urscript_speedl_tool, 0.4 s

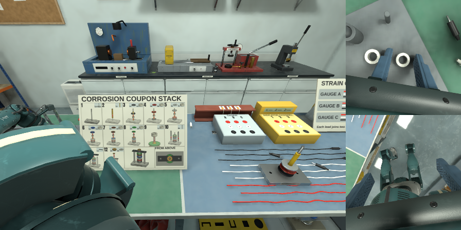R 292 54 55, 0 100 0, 72 0 -69, 110. L -534 475 517, 32 87 38, 77 -1 -63, 38. Base. Head 44 34. Camera 503, 0 56 83, 100 0 0

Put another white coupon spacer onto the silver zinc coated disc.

speedl(in_tool([0.000, 0.000, 0.000, 0.00, 0.00, 0.00]), a=5) # right
rq_move(0) # right
speedl(in_tool([0.000, 0.000, 0.000, 0.00, 0.00, 0.00]), a=5) # left
rq_move(224) # left
set_base([0.000, 0.000, 0.000])
set_head([0.00, 0.00])
